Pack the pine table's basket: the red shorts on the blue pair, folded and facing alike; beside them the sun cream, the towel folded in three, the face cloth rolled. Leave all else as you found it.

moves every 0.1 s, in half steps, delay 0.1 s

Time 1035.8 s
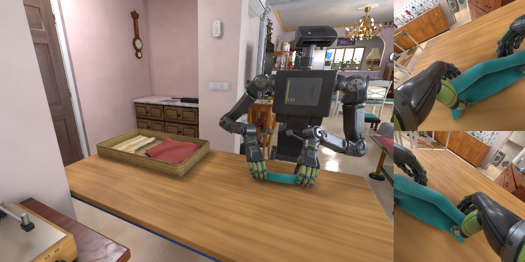C518 R578619451524596485484489402047t516516624i521579625m504576625r488572622l472574609e553586556 L615618442473596499526508596071t515495623i521410625m504410625r488409622l472409608e705601482

Lt500501501
Lt500501501
Lt500494500i500507500m500506500r500506500l500505501
R504498502 L502498502t500494500m500510500r500511500l500505501
R504500504 L502498504t500491500i500506500m500505500r500506500l500504500
R504500506 L502500508t500495500i500505500m500505500r500505500l500499499
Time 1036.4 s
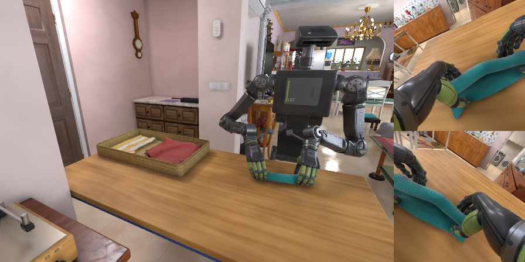C518 R578619451524596485484489402047t516516624i521579625m504576625r488572622l472574609e553586556 L615618442473596499526508596060t515492624i521416625m504417625r488416622l473416611e705601482

R504498506498502500500 L504500508t500496500
R504496508490502502500m500499500 L504496510492502502500m500501500r500506500l499504498
R504496508484500504500 L504494510484502504500t500497500i500503500m500502500r500507500l499506498
R504494510480500504500i500499500 L504494512480500506500t500497500
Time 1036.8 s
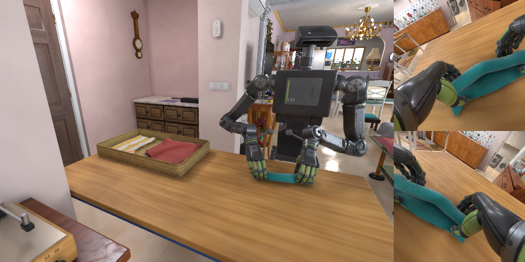C518 R579619452523595481483484403046t516517624i521579625m504576625r488572622l472574609e554586558 L615618443472596496527512596052t515487624i521420625m504419625r488421622l473420611e706601483

R502494510480500504500 L504494512480500506500t500497500i500503500m500502500r500504500
R504496510480500502500 L504496510482500504500t500498500m500502500r500503500l500502500
R504496510480500502500t499500500 L504496508482500504500i500502500m500502500
R502498510482500504500r500499500l500499500 L504498508482500506500m500502500r500502500l500503500
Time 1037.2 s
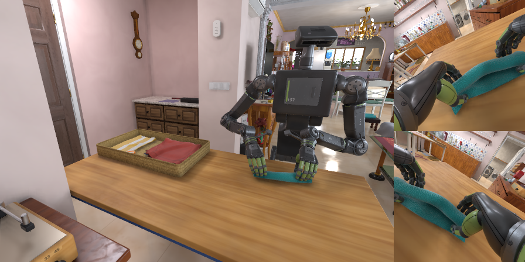C518 R579618454521592467484470406045t516517624i521579625m504575625r488572622l472574609e556586566 L615617445468593482526527593046t516483624i521423625m504422625r488426622l473424609e710601487

R502498508482500504500 L504498510484500506500m500502500r500502500
R504496508482500502500m500499500 L504496508484500504500i500501500r500502500l500502500
R504498508482500502500 L504496508484500504500r500502500
L502498504490500504500i500501500m500501500l500501500
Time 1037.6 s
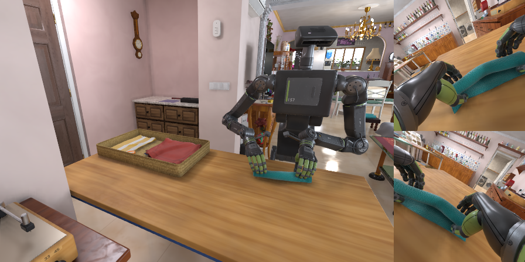C518 R579617456519587455485457411044t515518624i521579625m504575625r488571622l472573609e560586573 L616616446465589471525539589044t516483624i521424625m504424625r488429622l473427609e714601490

Ri500499500 L502500502496500502500l500501500
Rt500499500 Lr500501500
Li500501500
R502498500 Lm500501500l500501500
R502496506506500500500 L502498508496500500500
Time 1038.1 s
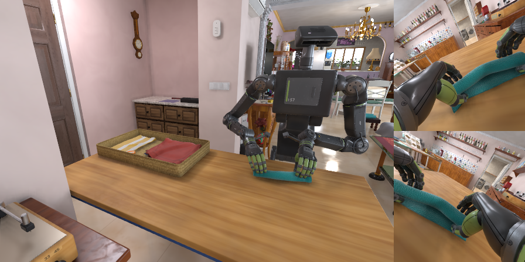C518 R579617456518586452485454412043t515518624i521578625m504575625r488571622l472573609e561586575 L616616447464588468524542587043t516482624i521425625m504425625r488430622l473428609e715600491

R502494512510500498500 L502498516492500502500
R502492512508498498500 L502496518t499500500
R504492510 L504496514500500500500r500501500
R504494510t500495500i500503500m500507500r500508500l500509500 L504496512504500498500
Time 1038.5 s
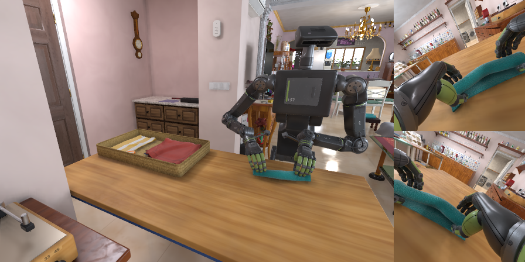C518 R579616458519588456485459410044t515518624i521578625m504575625r488571622l472573609e559585575 L616616449463586465524545586042t515482624i521425625m504425625r488430622l472429609e716600493

R504496512l501508500 L504494510506500498500
R504498510r500508500 L504494508i500501500
Rr500505500l500504500 L502498504t500501500i500498500m500498500r500497500l500496500
Lt500504500i500495500m500495500r500489500l500489500
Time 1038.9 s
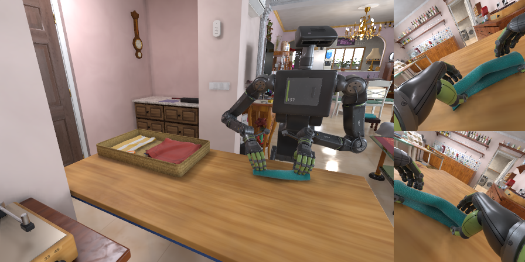C518 R580615460519588457485459410052t515514624i521580625m504581625r488579622l473581609e559584577 L617615452464588467525542587042t515482624i521426625m504425625r488431622l472429609e716601495

Lr500489500
L502498498l500494500
R502498502 L502498502l500498500
R504498508502500500500 L504498506502500500500
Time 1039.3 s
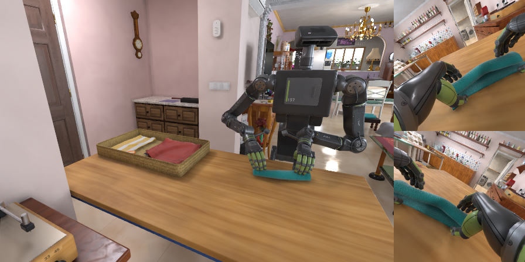C518 R580615460519588457485459410053t515513624i521581625m504582625r488582622l472584609e559584577 L617615452464588467525542587050t515486624i521421625m504421625r488420622l472418609e716601495

R504498512 L504496512504500500500
R504496512 L504496514504500500500
R504496512502502500500 L504498514
R504498512 L504500512502500500500
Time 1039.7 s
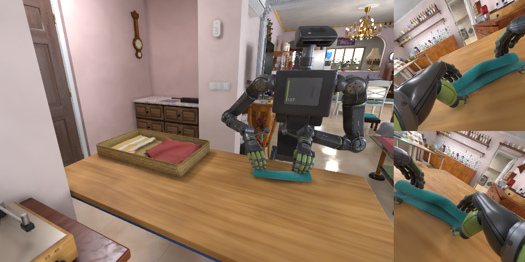C518 R581615463519588457485460410053t515513624i521581625m504582625r488582622l472584609e559583579 L617614454464588469525541588051t515486624i521421625m504421625r488420622l472417609e716601496

R504500512502500500500 L504500512
R504500512 L504498514
R504498510 L504498512502500498500
hold
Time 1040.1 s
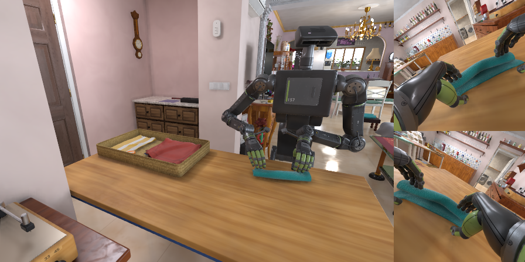C518 R581615465519589458485461409053t515513624i521581625m504582625r488582622l472584609e560582582 L618614457464588470525540588051t515486624i521421625m504420625r488420622l472417609e716600499

L502500500500500500500
hold
hold
hold
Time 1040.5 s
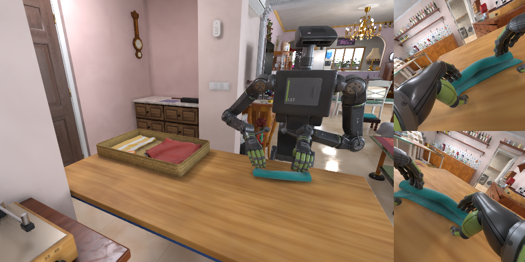C518 R581615466519589458485461409053t515513624i521581625m504582625r488582622l472584609e560582583 L618615458465589470525539589051t515486624i521421625m504421625r488420622l472417609e717600499

R502482486504500500500 L500502498
R502468472508500498500 L500504498
R500474462516500496500
R498488458524500496500
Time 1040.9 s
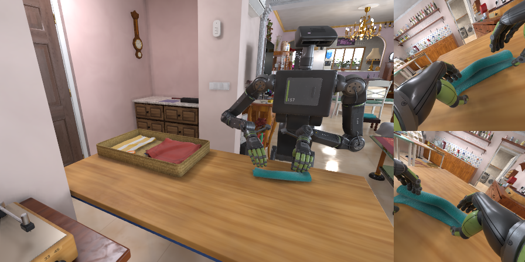C518 R582611463520590462484465408053t515513624i521581625m504582625r488582622l472584609e558583578 L618615458465589470525539588051t515486624i521421625m504421625r488420622l472417609e716600499

R498494458528500496500 L502500500
R500496460530500496500
R498502464530500496500
R498508470532500496500
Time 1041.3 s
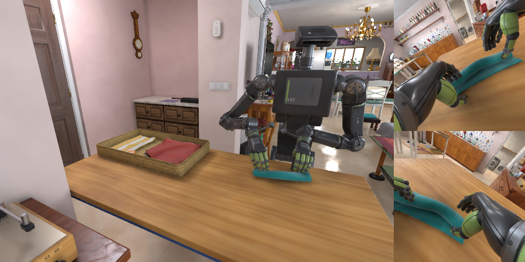C518 R581611454523596482483486402053t515513624i521581625m504582625r488582622l472584609e553585561 L618615458465589470525539589051t515486624i521421625m504421625r488420622l472417609e717600499

R496512474532500496500
R496514476532500494500
R498514484528500496500
R500514490522500498500
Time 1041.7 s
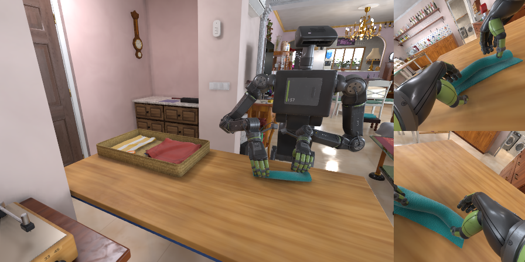C518 R580614450528596505483510402053t515513624i521581625m504582625r488582622l472584609e552585544 L618615458465589470525539589051t515486624i521421625m504421625r488420622l472417609e717600499

R500516496520500498500
R500514496518500498500
R500508498510500498500
hold
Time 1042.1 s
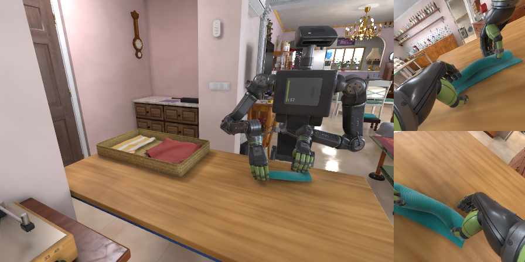C518 R580617449529594519484525404053t515513624i521581625m504582625r488582622l472584609e552584536 L618615458465589470525539589051t515486624i521421625m504421625r488420622l472417609e717600499

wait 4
L502498502
hold
hold
hold
R502498500494500502500 L500478490502500500500
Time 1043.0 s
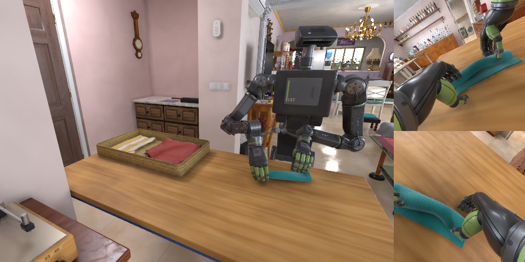C518 R580617449530594519484525404053t515513624i521581625m504582625r488582622l472584609e552584536 L618615458465589470525539589051t515486624i521421625m504421625r488420622l472417609e717600499

R502498500490500502500 L498460476506500500500
L498468466516498496500e468506470
L496486462524500494500e462506460
L494492458528500492500e462502444
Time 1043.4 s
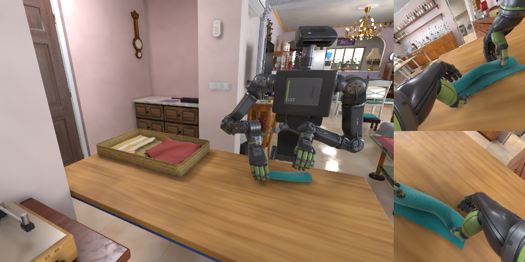C518 R580617449529595515484520403053t515513624i521581625m504582625r488582622l472584609e552585538 L618610454466591475525534591051t515486624i521421625m504421625r488420622l472417609e713601496

L494494460530500492500e464496430
L496500466530500492500e472492428
L498510472532500492500e478490436
L500512474532500492500e476490452
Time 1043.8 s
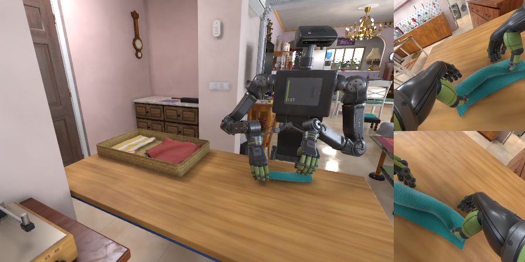C518 R580617449529595515484520403053t515513624i521581625m504582625r488582622l472584609e552585538 L617610446472596496527512596051t515486624i521421625m504421625r488420622l472417609e705601483

L500512476530500492500e474492464
L498514486526500494500e484492466
L500514494522500496500e494488464
L502514496518500494500e496490476
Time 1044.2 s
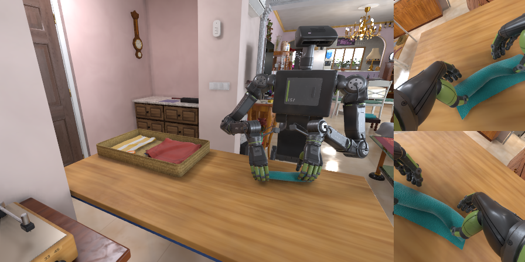C518 R580617449529595515484520403053t515513624i521581625m504582625r488582622l472584609e552585538 L616613442478596518527488596051t515486624i521421625m504421625r488420622l472417609e701599473

R502498502 L502514498516500496500e492496488
L500508500510500498500
hold
hold
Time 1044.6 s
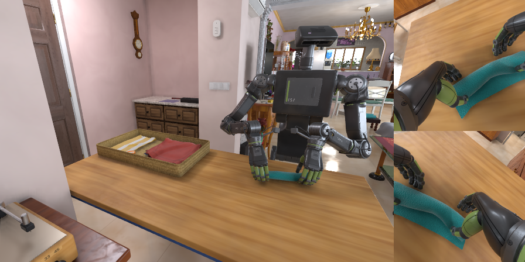C518 R580618449529595515484520403053t515513624i521581625m504582625r488582622l472584609e552585538 L616617442481594529526476594051t515486624i521421625m504421625r488420622l472417609e700598470

hold
R502498504t500506500i500495500m500495500r500495500l500495500 L504502500496500500500t500494500i500505500m500505500r500505500l500505500
R502500506 L504504500492498502500
R502500508498498500500i500495500m500495500r500495500l500495500 Lt500499500i500501500m500501500r500506500l500506500
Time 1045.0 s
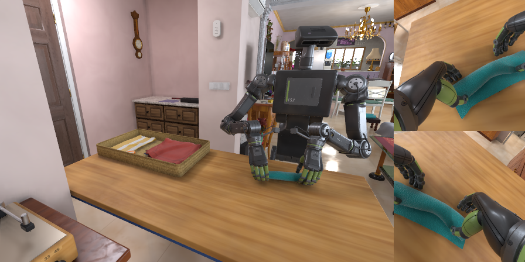C518 R580618449529595515484520403049t515515624i521578625m504579625r488579622l472581609e552585538 L616617442481594527526478594046t515484624i521423625m504423625r488422622l472420609e700598470

R502500506496498502500t500501500i500499500m500501500r500494500l500495500 L502500504496500502500t500496500i500501500m499500500r500505500l500505500
R502500506496500502500t500503500i500498500m500499500l500495500 L502500504494500500500t500496500i500501500r500505500l500505500
R502500506496500500500t500501500r500495500l500495500 L504500504m500501500r500503500
Rt500503500i500498500m500498500 L502500504498500500500t500497500i500502500m500502500r500502500
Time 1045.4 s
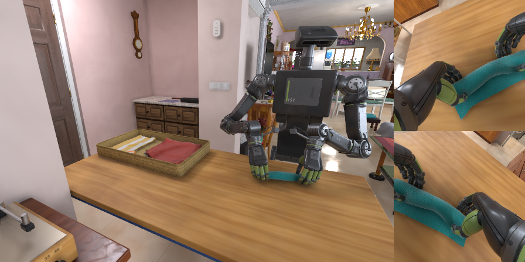C518 R580618451528595513484518403042t515519624i521575625m504577625r488573622l472575609e552585540 L616617442480595523526482595040t515479624i521425625m504424625r488428622l472427609e701598471

Rt500500501m500498500r500503500l500503500 Lt500498499i500502500r500502500l500502500
Rt500503500i500498500m500499500r500499500l500499500 Li500502500m500502500
Rt500503500i500497500m500499500r500497500l500497500 Lr500502500l500502500
Rm500499500 Lt500501500
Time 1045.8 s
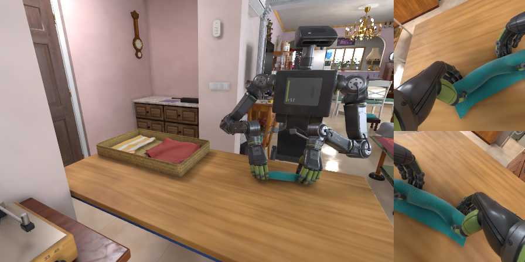C518 R580618451528595512485517403038t515521624i521573625m504575625r488572622l472574609e552585541 L616618443480595523526482595035t516477624i521427625m504426625r488431622l472429609e701598472

Rr500497500l501497500
Rm500499500r500498500l501498500
R502498502496502502500t500502500i500499500m500498500 L502498502496500502500t500499500
R502496506486502502500t500503500i500498500l500499500 L504496506486502506500i500501500m500501500
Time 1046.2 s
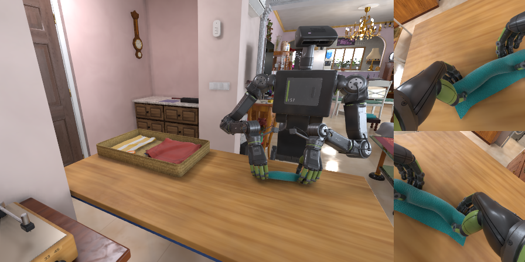C518 R580618451528595512484517403035t515522624i521571625m504574625r488568622l473570609e552585541 L616618442480595523526483595035t516477624i521428625m504426625r488432622l472430609e701598472

R504496510480500504500r500499500l500499500 L506496510478502506500
R504496512478500504500t500503500i500498500m500498500r500498500l500498500 L504496512476500506500
R504498510476500504500i500498500l500498500 L504498512478500508500t499499500i500501500m500501500r500501500l501501500
R504498510476500504500t500503500i500498500m500498500r500498500l500498500 L504498510478500508500
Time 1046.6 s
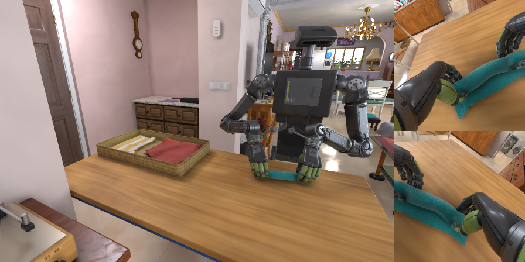C518 R580617452526597498483502401030t516525624i521569625m504572625r488566622l473568609e553586548 L617617444475597508527499596033t516476623i521428625m504427625r488432622l472430609e706599474

R504498510476500504500i500498500m500498500r500498500l500498500 L504500508476500506500
R504498510476500504500i500498500r500498500l500498500 L504498508476500506500
R502498510476500504500m500498500r500498500l500498500 L504498510478500506500l500501500
R502498510476500504500i500498500r500498500l500498500 L504500510476500506500i500501500
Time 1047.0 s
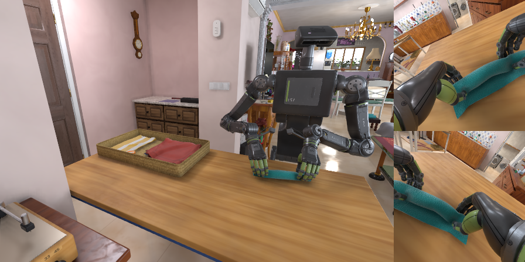C518 R581617453522595480484484403026t516527624i520567626m504569625r488564622l472566609e555587558 L617617445470595492526516595032t516475623i521429625m504428625r488433622l473431609e711599479

R504498510474500504500l500498500 L504500510474500508500
R506498512470500504500m500499500r500498500 L504498512470500508500t499500500m500501500r500501500e526498518
R506498514466500504500l500499500 L504498514466500510500e524498518
R504498516464500506500 L506500516464500510500e524498522
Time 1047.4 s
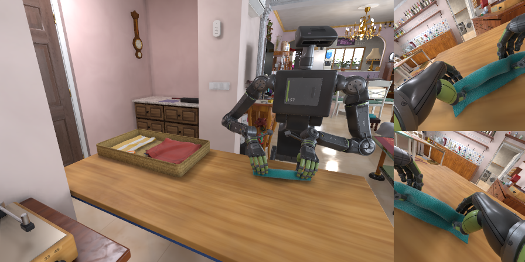C518 R581617455519590461485463408024t516528624i520566626m504568625r488562622l472564609e558587569 L618616447465590472525537589030t516474623i521430625m504429625r488433622l473431609e716599483

R504500514470500506500l500499500 L504500514470500508500t500500501
R504500506484500502500 Ll500501500
L502500500i500501500m500501500r500501500
Rm500499500 L502500498500500500500t500499500
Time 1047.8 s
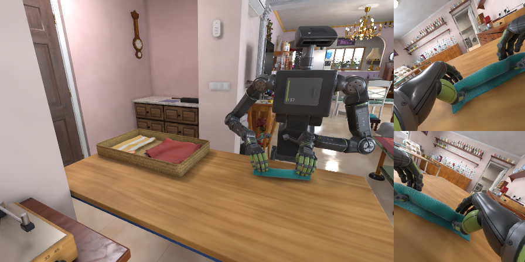C518 R582616457517582446486447416024t516528624i520566626m504568625r488561622l472563609e565588578 L618616449461582458523553582030t516474624i521430625m504429625r488434622l473432609e719599486

L500500498i500502500m500502500r500502500l500501500
Rr500499500 Lt500498500
R500498500i501499500 Ll500502500
L502498500i500501500
R500498502504500500500t499499500i500501500m500501500r500502500l500502500 L502498502506500498500t499501500i500499500r500499500l500499500
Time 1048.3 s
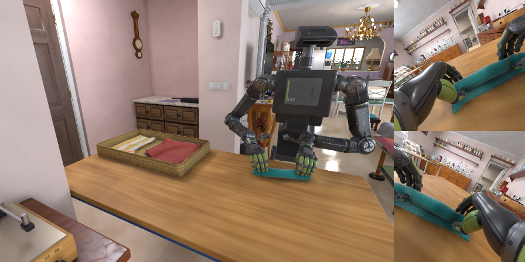C518 R581616457517582446486448416023t516528624i521565626m504567625r488561622l472563609e565588578 L618616448461582458523553582026t516472624i521432625m504431625r488435622l472433609e719599486

R502498504510500498500t499496500i500505500m500504500r500508500l500508500 L502496506514500496500t499504500i500497500m500498500r500495500l500494500
R502496506514500498500t499494500i500507500m500506500r500508499l500512500 L502496508518500496500t499507500i500496500m500496500r500492500l500491500
R502496508514500498500t500494500i500506500r500509500 L502496510518500496500i500496500r500493500
R504496510516500498500r500506500 L502494510514500496500i500498500
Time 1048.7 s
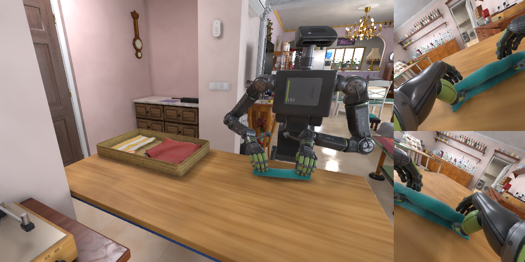C518 R582616458518586452485454412033t515523624i521571626m504571625r488568621l472572609e563587577 L618616450463587467524544587033t515477624i521429625m504428625r488430622l472427609e718599487

R504494512516500498500 L504494510512500496500
R504494512514500498500 L504496510510500498500r500499500
R504496512514500498500 L504496512510500498500
R504494512514500498500 L504494512510500496500
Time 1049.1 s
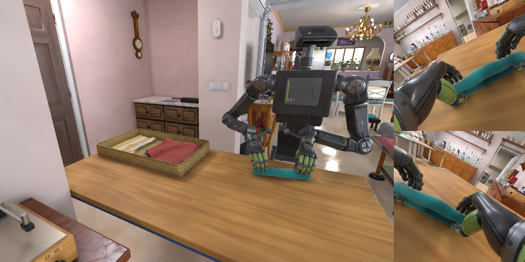C518 R582616461520590462484464408037t515521624i521573626m504573625r488573622l472575609e560585576 L619615453465590474525535590037t515479624i521427625m504427625r488427622l472425609e717600487

R504494512514500498500 L502494510510500496500
R504496510512500498500 L502496510510500498500
R502496510510500498500 L504496510510500498500
R504496510508500498500 L504496510510500498500
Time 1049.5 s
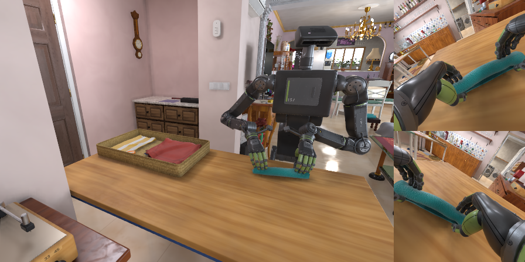C518 R583615464521593471484474405037t515521624i521573626m504573625r488573622l472575609e557584574 L619614456468593481526528593037t515479624i521427625m504427625r488426622l472425609e715600489

R504496510506500500500 L504496510508500498500
R504496510506500500500 L504498512506500498500
R502498510506500500500 L504498510e498500500
R502498506 L502498506502500500500e498500496
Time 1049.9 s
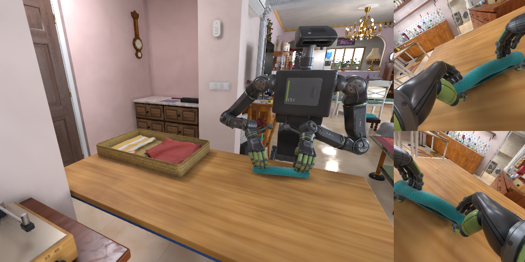C518 R584615466522594475483478404037t515521624i521573626m504573625r488573622l472575609e556583574 L620614458469594486526522594037t515479624i521427625m504427625r488426622l472425609e714601490

Le498500498
hold
hold
R502490498504500498500t500490500i500510500m500510500r500510500l500511500 L502500502494500502500
R502480498508500498500t500487500i500513500m500513500r500512500l501511500 L502502504490500502500
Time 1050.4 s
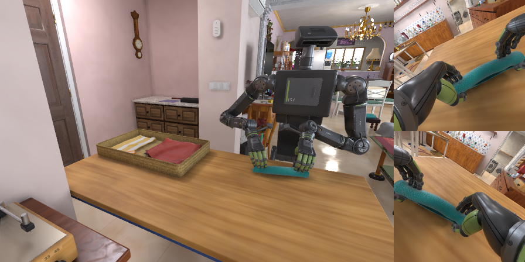C518 R584614467522595476484479404037t515521624i521573626m504573625r488573622l472575609e556583575 L620614459469594487526522594037t515479624i521427625m504427625r488426622l472425609e714601489

R502476496508500498500t500488500r500512500 L502504506488498502500
R502478494508500498500l501502500 L502504506486498504500
R506482490514500498500i500502500l500502500 L504504506484500504500
R512488484520500496500l500502500 L504504506484502504500
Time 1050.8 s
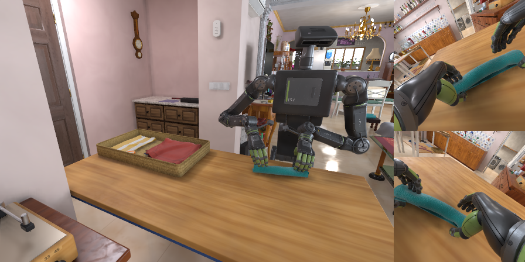C518 R584610466523595481483485403063t515508625i521585626m504586625r488586622l473586609e553583570 L620615460468592478525531592037t515479624i521427625m504427625r488426622l472425609e716600491

R514492480524500496500l500503500 L504504504486500504500
R516492480524500498500 L502504504486500506500
R526494480518498498500
R538498482512498498500l500501500 L502500502
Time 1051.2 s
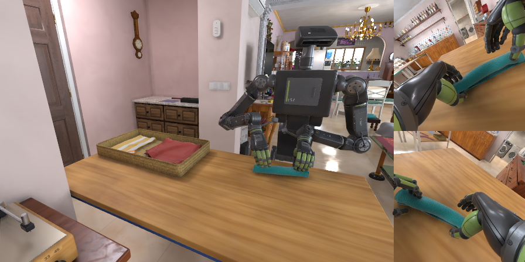C518 R586609463526596497483502401064t515507624i521586626m504586625r488587622l473589609e552585557 L621615460464588468524542588037t515479624i521427625m504427625r488426622l472425609e719600493

R544500482510500498500 L502498500498500500500
R544500484510500500500
R536506486506500500500l500499500 L500498500500500500500
R528514488l500499500
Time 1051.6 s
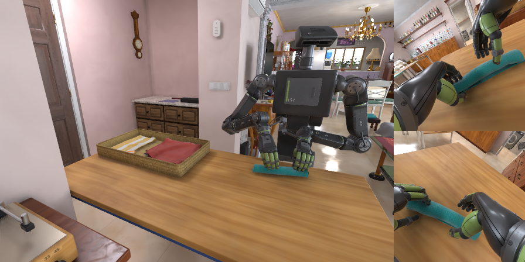C518 R595609460527596506484510402064t515507624i521586626m504586625r488587622l473590609e557589545 L621616461464587466524543587037t515479624i521427625m504427625r488426622l472425609e720600493

R526518492502500500500
R524516494
R514508496
R506502498
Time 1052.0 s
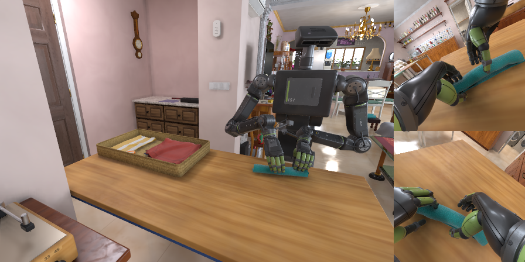C518 R601612457528596507484512402064t515507624i521586626m504586625r488587622l473589609e561591542 L621616461464587467524543587037t515479624i521427625m504427625r488426622l472425609e720600493

hold
hold
R500506502
R500512502498500500500
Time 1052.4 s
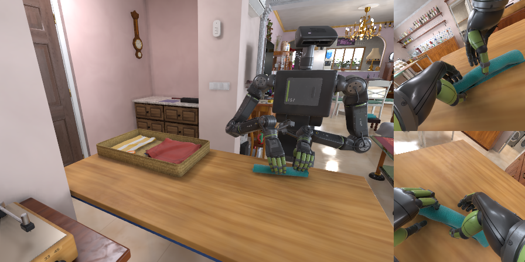C518 R601613457528596507484512402064t515507624i521586626m504586625r488587622l473589609e561592542 L621615460464587467524543587037t515479624i521427625m504427625r488426622l472425609e720600493

R500516502496500500500
R500516504496500500500
R502516504496500502500
R502514502496500502500
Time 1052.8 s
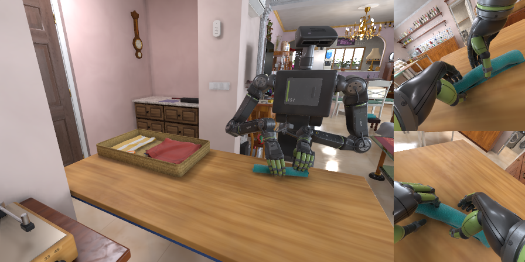C518 R601616458527596505484510402064t515507624i521586626m504586625r488587622l473589609e561592545 L621615461464587467524543587037t515479624i521427625m504427625r488426622l472425609e720600493

R500508500
hold
hold
hold
Rt500512500i500489500m500488500r500489500l500488500
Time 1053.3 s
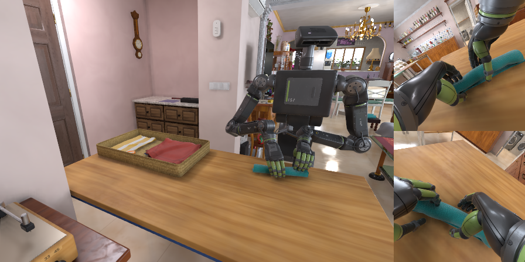C518 R601618458527596504484508402064t515507624i521586626m504586625r488587622l473589609e562592547 L621615461464587467524543587037t515479624i521427625m504427625r488426622l472425609e720600493

hold
R502498502502502498500t500511500i500489500m500488500r500488500l500489500
Rt500510500i500487500m500488500r500487500l500489500
R500498500502500500500t500510500i500488500m500490500r500489500l500490500 L502500500
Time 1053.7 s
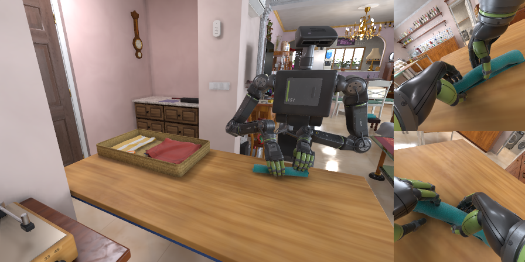C518 R602618458528596504483509402040t515519625i521574626m504573625r488574622l473576609e562592547 L621615461464587467524543587037t515479624i521427625m504427625r488426622l472425609e720600493

R500498500t500510500i500493500m500495500r500494499l500496500
R500498500502500500500t500504500i500496500m500497500r500497499l500497500
Ri500497499m500499500r500495500l500495500
R500498500502500500500t500503499i500494499m500497500r500492500l500491500
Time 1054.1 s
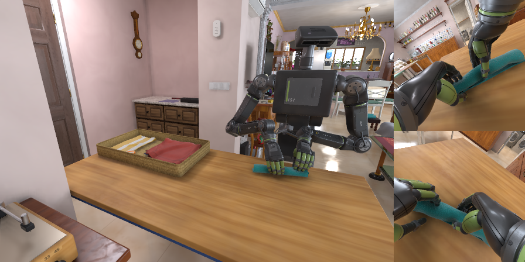C518 R601618458528596505483511402024t515527625i521565626m504566625r488565621l472568609e562592546 L621616461464587467524543587037t515479624i521427625m504427625r488426622l472425609e720600493

Rt500504499
R502498500502500500500r500495500
Rt500504499i500497499m500498499l500498500
R500498500502500500500t500503499r500498500l500498500
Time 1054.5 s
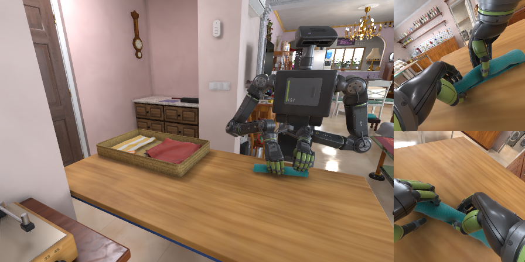C518 R601618458528596507483512402020t515527625i521562626m504563625r488558622l472560609e562592545 L621616461464587467524543587037t515479624i521427625m504427625r488426622l472425609e720600493

Rm500499500
R500498500502500500500t500502500i500498500
R500496500
R500494500
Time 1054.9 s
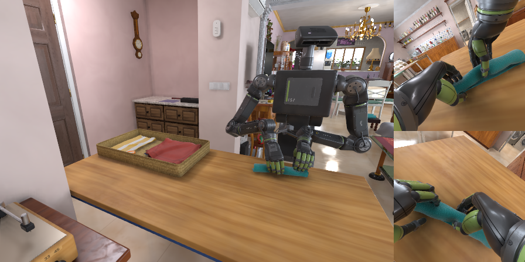C518 R601618458528596508483513402020t515527625i521561625m504563625r488557622l472558609e562592545 L621616460464587467524543587037t515479624i521427625m504427625r488426622l472425609e720600493

R500494502m500499500r500498500l500499500
R500494502498500500500
hold
R502496500m500499500
